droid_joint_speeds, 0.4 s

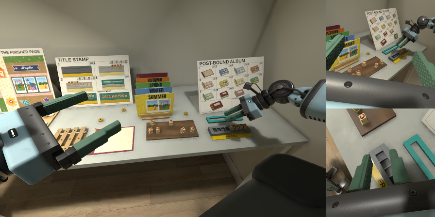R joints 121 97 -107 98 -53 53 -64, 444 -503 916, 45 51 -73, 75 -67 -1, 29. L joints 65 15 -25 137 -122 67 1, 418 -11 1161, 38 -92 -7, -92 -37 -9, 110. Torso joints 412. Base. Camera 187 -39 1328, 68 -35 -64, -46 -89 0

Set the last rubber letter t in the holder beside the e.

[-0.15, -0.05, 0.22, 0.56, -0.97, -0.40, 1.55, 0.74, 0.00, 0.00, 0.00, 0.00, 0.00, 0.00, 0.00, 0.00, 0.000, 0.000, 0.000, 0.000]
